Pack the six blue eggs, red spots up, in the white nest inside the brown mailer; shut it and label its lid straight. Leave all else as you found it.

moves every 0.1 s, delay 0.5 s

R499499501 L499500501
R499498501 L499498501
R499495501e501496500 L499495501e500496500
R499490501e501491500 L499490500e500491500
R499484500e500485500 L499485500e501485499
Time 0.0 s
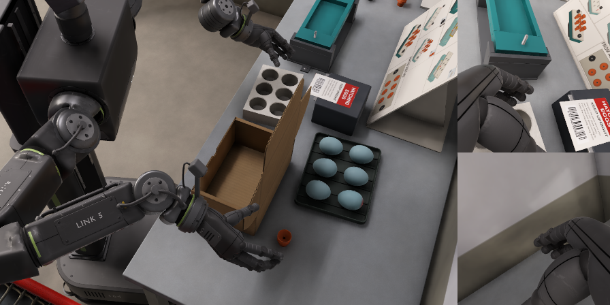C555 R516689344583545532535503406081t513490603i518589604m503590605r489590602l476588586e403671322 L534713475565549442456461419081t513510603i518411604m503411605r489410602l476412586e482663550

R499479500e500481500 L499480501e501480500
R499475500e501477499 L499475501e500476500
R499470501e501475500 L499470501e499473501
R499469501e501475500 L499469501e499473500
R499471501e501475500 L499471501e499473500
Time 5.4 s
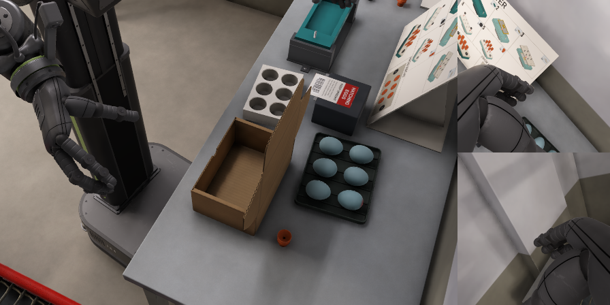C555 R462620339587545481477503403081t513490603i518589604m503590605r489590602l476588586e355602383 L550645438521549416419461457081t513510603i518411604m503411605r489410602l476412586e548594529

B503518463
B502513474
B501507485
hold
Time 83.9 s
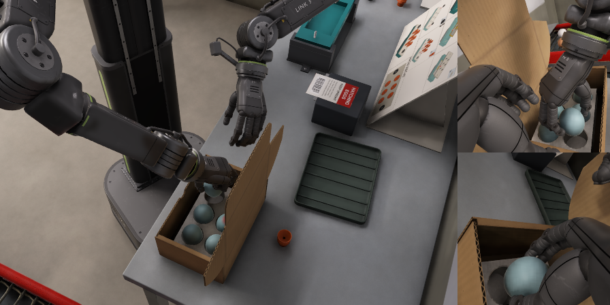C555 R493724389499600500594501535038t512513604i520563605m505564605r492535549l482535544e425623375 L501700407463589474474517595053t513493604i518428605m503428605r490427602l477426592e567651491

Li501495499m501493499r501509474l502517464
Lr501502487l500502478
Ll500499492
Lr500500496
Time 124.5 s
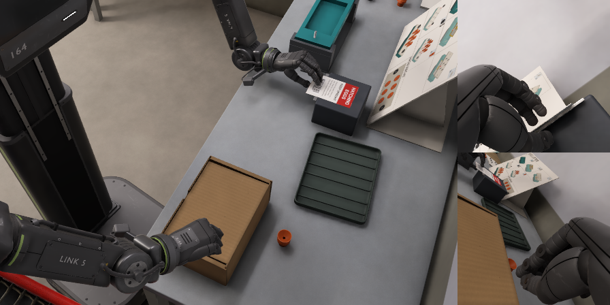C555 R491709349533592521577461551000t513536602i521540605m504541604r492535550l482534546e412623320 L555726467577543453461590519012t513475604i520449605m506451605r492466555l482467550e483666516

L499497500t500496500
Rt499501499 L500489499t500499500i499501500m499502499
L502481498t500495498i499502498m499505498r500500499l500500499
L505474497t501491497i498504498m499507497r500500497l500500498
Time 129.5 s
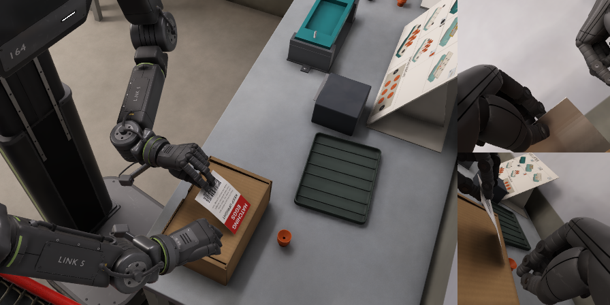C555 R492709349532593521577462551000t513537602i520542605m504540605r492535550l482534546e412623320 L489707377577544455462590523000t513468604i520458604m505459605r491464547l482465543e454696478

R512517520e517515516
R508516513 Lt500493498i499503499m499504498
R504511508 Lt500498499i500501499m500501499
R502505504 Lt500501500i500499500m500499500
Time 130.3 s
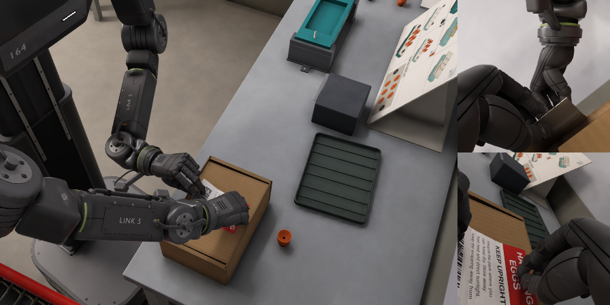C555 R504721369521597515581474553000t513537602i520542605m504540604r492535550l482534546e426633331 L485717380577544455462590523000t513468604i520458605m505459605r491464547l482465543e450697478

Rr500500498 Lt500510500i500490501m500488500r500501504
Rr500501498l500501498 Lt500511500i500491501r500501503l500502504
Rr500501498 Lt500509500r500501506
Lt500506499l501501505
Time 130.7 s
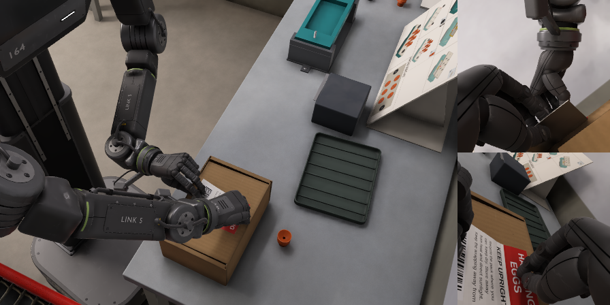C555 R504721369521597514581474553000t513539602i520541605m504539603r492535551l482534546e426634331 L485717380577544455462590523001t513470604i520456604m505457605r491464547l482465543e450697477

Rt502518492 Lt500503500i500499500m500499500r500501504
Rt501514494i498490496m500494498r500501498l500501499 Lr500500502l501500503
Rt500505498i499495498m500499500l500501498 Lt499500500
Rt501512494i497492496m499495498l500500499 Lt500499500
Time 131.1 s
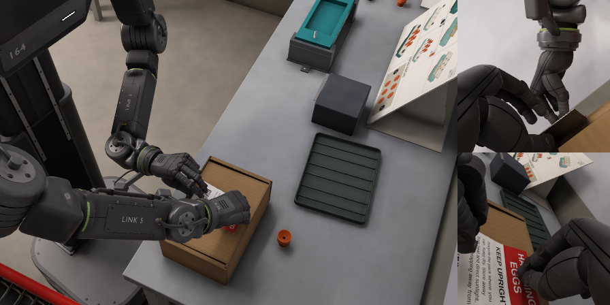C555 R504721369521597514581474553000t513540602i520542605m505538603r492536548l482535543e426634331 L485717379577544455462590523023t513481604i520446605m505446605r491466551l481467546e450697477

Rt500512494i496493497m499496498r500499501l500499501 Lt500498500
Rt502518491i496490495m499493496 Lt500497500
Rt503518491 Lt500496500
Rm499493496 L499500500t500495500
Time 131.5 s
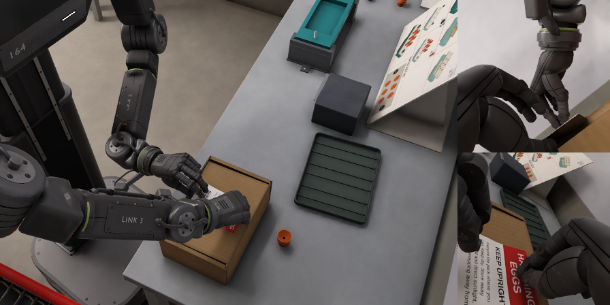C555 R504721369522597514581474553000t514540603i522541605m506538603r492537546l481536542e426634331 L485717379577544455462590523026t513484604i520445605m505445605r491466555l482467549e450697477

Rt500513494i496493497m499496498 L494500503t500496500
Rt500512495 L488500507t500497500
Rt501518491i495489495m498494497 L483499509e487501508
Ri496487494l501500500 L482499509e482501509
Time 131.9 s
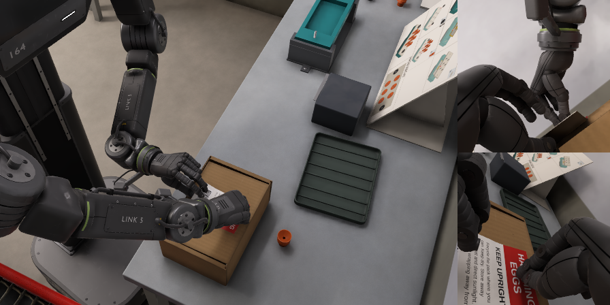C555 R504721369522597514581474553000t515540602i521540605m506538603r492536547l481535543e426634331 L485717380577544455462590523024t513481604i520445605m505445605r491466555l482467550e450697477

L487500507e484501506
Ri501483493 Le491500503
hold
hold
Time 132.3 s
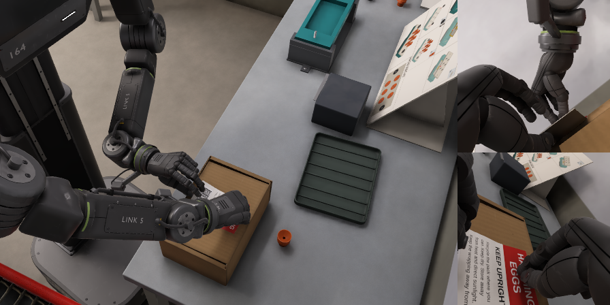C555 R504721369521597514581474553000t515540603i519545606m506538603r492536547l481535543e426634331 L482717381577544455462590523019t513477604i520445605m505445605r491466555l482467550e448697479

Ri500484493
hold
L493502504501500501500
L482508510503501504500
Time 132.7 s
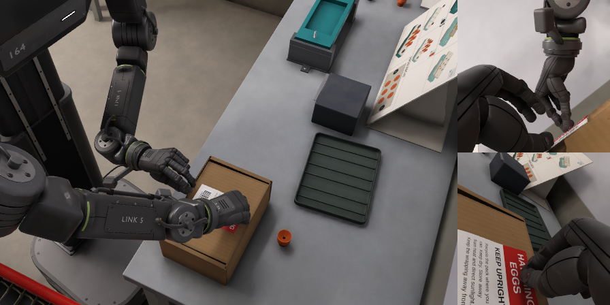C555 R504721369522597514581474553000t515540603i516546606m506537603r492536547l482535543e426634331 L479717383577544455462590523019t513477604i520445605m505445605r491466555l482467550e443697481

L476519512504501507500
Ri497486494 L479533511504501509500
R496502502 L490536505504501508500
R492502504 L502529499503500506500
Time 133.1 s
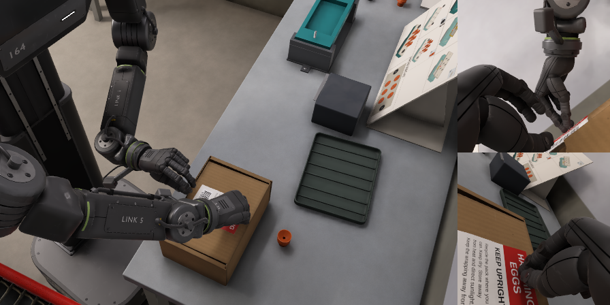C555 R504721369521597514581474553000t515540603i519544606m506537603r492536547l482535543e426634331 L478717383577544455462590523019t513477604i520445605m505445605r491466555l482467550e443697481

R486502508 L507516496
R478503511 L505507497
R472503514
R468503516
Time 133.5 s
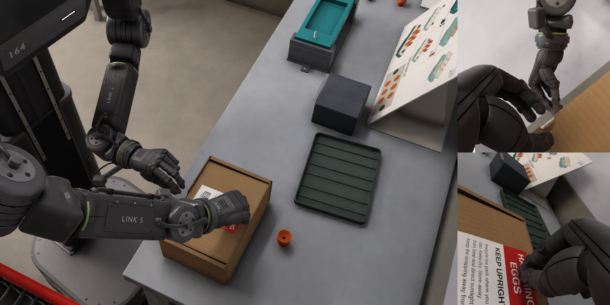C555 R504721369522597514581474553000t514540603i519544606m506538603r492536547l482535543e426634331 L472727386572553456455585528019t513477604i520445605m505445605r491466555l482467550e439697483

R467503516
R467503516
R470503515
R474502513
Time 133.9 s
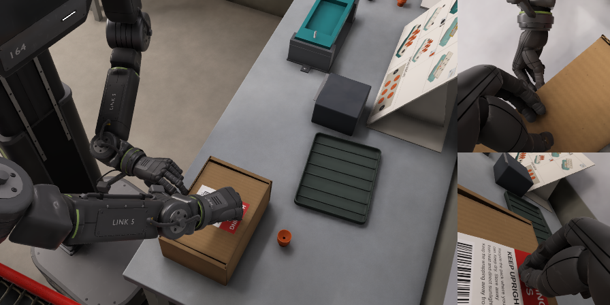C555 R498721372522597514581474553000t514541603i519545606m506538603r492536547l482535543e419638327 L473731385571556457452583529019t513477604i520445605m505445605r491466555l482467550e440697481

R481502510
R488502506
R500497503
R515489499
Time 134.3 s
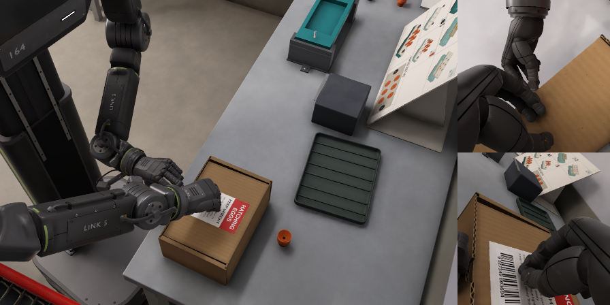C555 R488722377522597514581474553000t515541603i519545606m506538603r492536547l482535543e407647323 L473731385571556457452583529019t513477604i520445605m505445605r491466555l482467550e440697481

R532485496
R546487492
R552494490
R552501489
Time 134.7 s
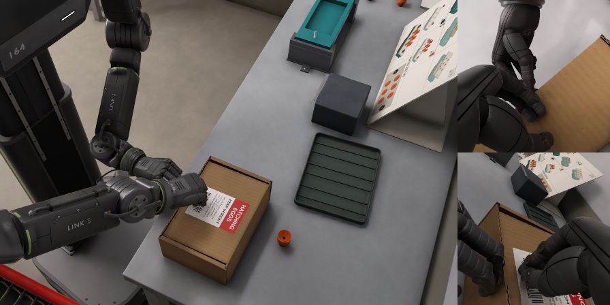C555 R483722380521597514581474553000t514541603i519545606m506538603r492536547l482535543e403650322 L473731385571556457452583529019t513477604i520445605m505445605r491466555l482467550e440697481

R542505490
R527508493
R507508499t500510496i498489496m499497499r499501498l500501499
R488506506t498501499i500494498m499501501
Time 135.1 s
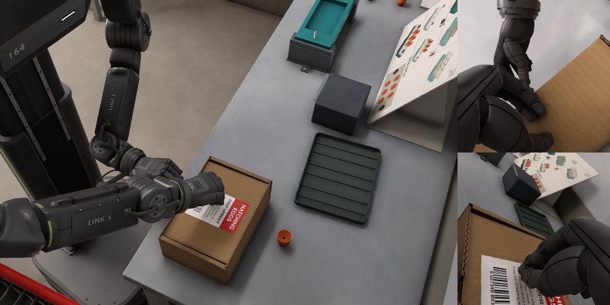C555 R497718377521597515581474553000t515541603i519545606m506538603r492536547l482535543e417640326 L473731385571556457452583529019t513477604i520445605m505445605r491466555l482467550e440697481

R472504514t498498500i501496499m499503502r500501500l500501500
R460504520t499502499i500494498m500501501r500499503l500499502
R455504522t500511495i497490496m500496498 Lm500499501
R454504521t502518491i496487494m499493496r500499501
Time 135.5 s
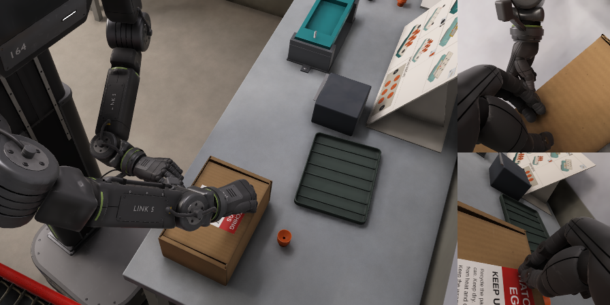C555 R508721375521597515581474553000t514541603i519545606m505537603r492536547l482535543e430634335 L473731385571556457452583529019t513477604i520445605m506445605r491466555l482467550e440697481

R460503518r500500499
R469503515t501518491i496488494l501500499
R485498503i494490495r500501499
R501490488
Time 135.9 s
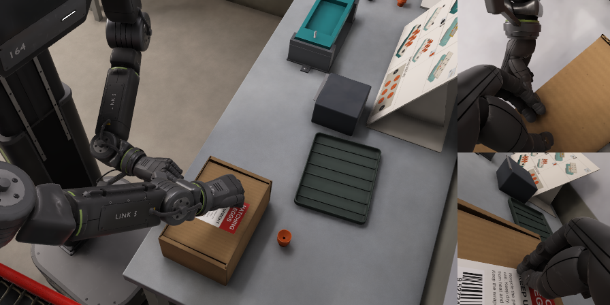C555 R497721380521597514581474553000t514540603i521543606m505538603r491536548l481535544e417646328 L473731385571556457452583529019t513477604i520445605m505445605r491466555l482467550e440697481

R516485471i494490496m499497498
R528487460i496488495r500500499l500501500
R534494454t502515492m500499500 Lm499499500
R536500452t502513493i499486494e558438523
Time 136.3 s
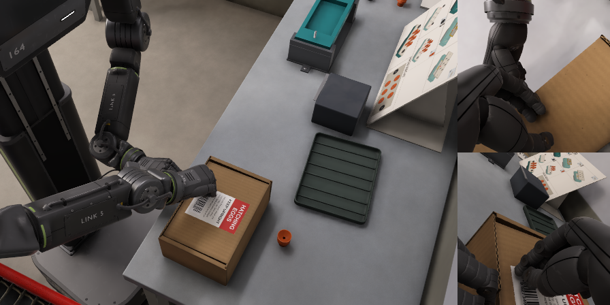C555 R486722385521597514581474553000t515543602i522541605m505535601r492536548l482535543e405655325 L473731385571556457452583529019t513477604i520445605m505445606r491466555l482467550e440697481

R530504460t502507497i502489497m500503503r500501498l500501499e546463526
R518507477t500498500i502495499m500507505 Lm500499500
R502509494t499495501i499499500r500500501l500499500
R486507506t499496500r500499503l501498502
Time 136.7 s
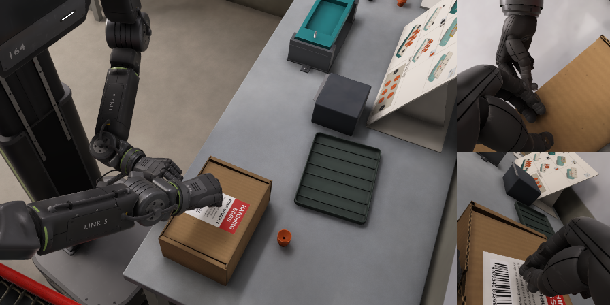C555 R494719373521596515581474553000t512542602i515546606m504533600r492536547l482535543e415639324 L473731385571556457452583529019t513477604i520445605m505445606r491466555l482467550e440697481

R472505514r500498504l501498503
R461503520i499497499
R456503523r500499502l500500502 Lm501499500
R454503523l500500501
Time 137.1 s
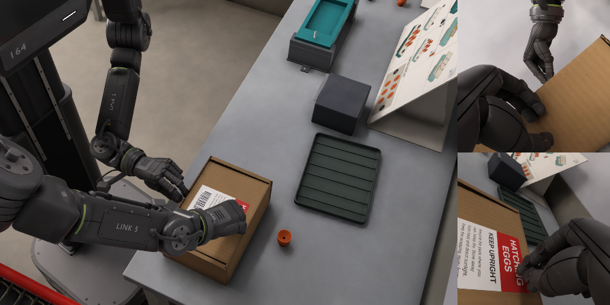C555 R502721363521597515581474553000t514541602i521544606m504534601r492537546l482536542e427630331 L473731385571556457452583529019t513477604i520445605m505445605r491466555l482467550e440697481

R460502520t498497501i499498500
R469502515 Lm500501500
R481494510500500499500t497497501 L498495508501501501500
R490482505500502499500t497497500i500498499e483501495 L495487519502503502500
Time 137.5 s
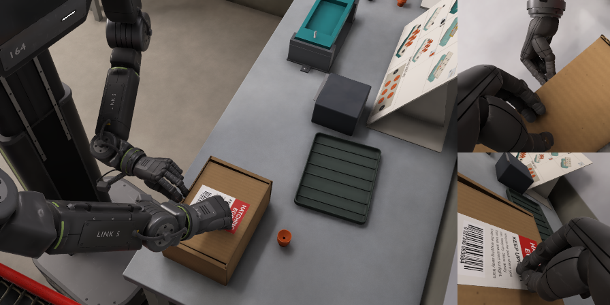C555 R492722368521597514581474553000t514540601i521543606m504534601r492535550l482534545e413638323 L473731385571556457452583529019t513477604i520445605m505445605r491466555l482467550e440697481

R494471495501504498500t497494501i500501500m499509504r500500501l500500501 L498477533503505503500t500506500i500494500m500494500
R492466481501506497500t497483502i502511502m500516505r500500502l500499502 L508470542504507504500t500512500i500488500m500488500
R488469467502507496500t497470503i501525502m499531506r500500503l501499503 L521466546505508504500t500514500i500485500m500485500
R485475457502507496500t497468501i501523501m499531503 L530464545505508504500
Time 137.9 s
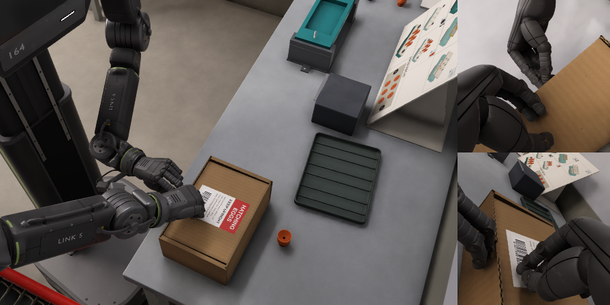C555 R480722373522597514581474553000t514540601i521544606m504534601r492535550l482534546e398649320 L473731385571556457452583529019t513477604i520445605m506445605r491466555l482467550e440697481

R484481452502506496500t499479500i498518499m500520500l500499502 L534464544504508504500t500506500
R485483450501506496500i498509498m501511498r500500502 L535464543504508504500
R486485454501506497500t501498500i498504498l500500501 L531467539504507504500
R488488462501505497500i499501499 L526472533504506503500
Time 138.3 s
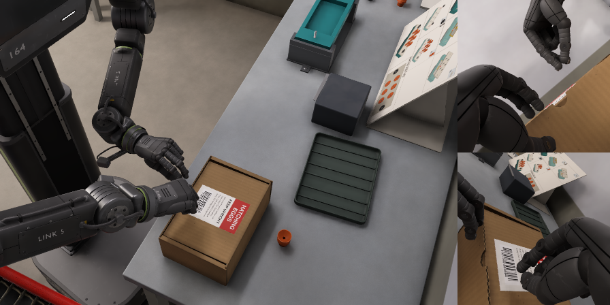C555 R478711368526596514583471548012t512527603i523554608m504549606r492535552l482533547e390644316 L475722398565562455450579537039t513486604i520435605m506435605r491466555l482467550e444693499

R491491474501504498500m501501500r500499501 L518481523
R495495487500502499500t501501501 L509490512501502501500
L503496504
Ri499499499 L500499501500500500500
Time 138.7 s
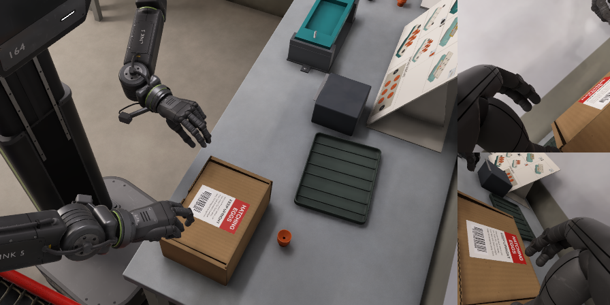C555 R473705351531594514585466541052t511506603i521571606m504570605r492534555l482532549e381633312 L486710413556568453450573546050t513492604i520429605m506429605r491466555l482467550e456680518

hold
hold
hold
hold
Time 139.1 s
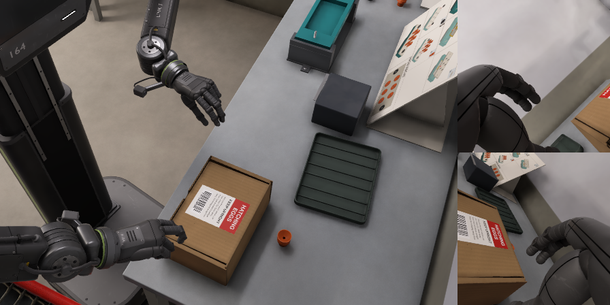C555 R471703344534593513585464538051t512507604i521571606m505571605r492534556l482533550e379627311 L491706418553570452450571550051t513492604i520429605m506429605r491466555l482467550e463672524

R500500502
hold
hold
hold
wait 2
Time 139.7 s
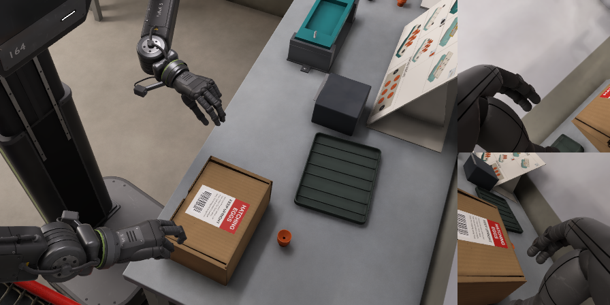C555 R471703344533593513585464538050t512508604i520570605m505571605r492534556l482533550e379628311 L491706418553570452451571549051t513492604i520429605m506429605r491466555l482467550e462672524

hold
hold
hold
hold
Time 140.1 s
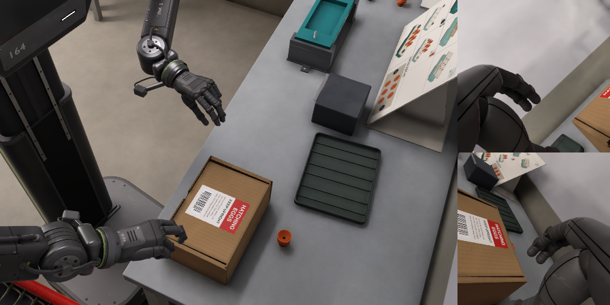C555 R471703344533593513585464538050t512508604i520570605m505571605r492534556l482533550e379628311 L491706418553570452451571549051t513492604i520429605m506429605r491466555l482467550e462672524

hold
hold
hold
hold
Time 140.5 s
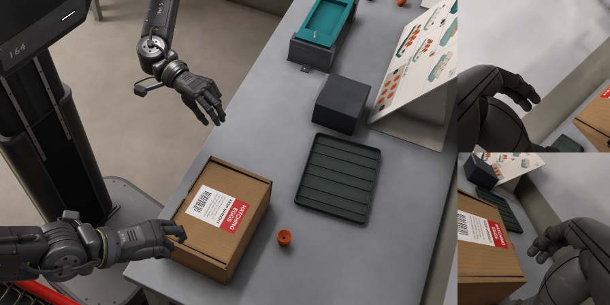C555 R471703344533593513585464538050t512508604i520570605m505571605r492534556l482533550e379628311 L491706418553570452451571549051t513492604i520429605m506429605r491466555l482467550e462672524

done
